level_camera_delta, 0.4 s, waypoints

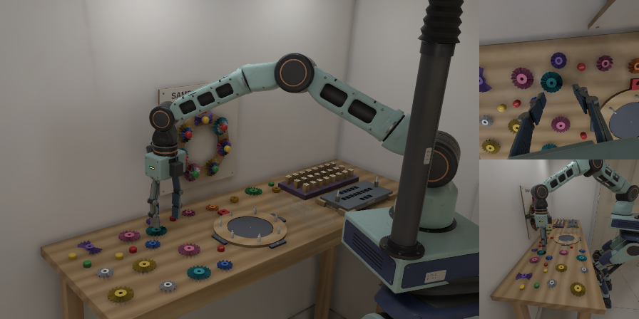R -169 657 1297, 1 100 -1, 63 0 78, 66. Base. Camera 1490, 2 35 94, 100 -5 0

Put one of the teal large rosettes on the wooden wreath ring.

R475504504501481501500
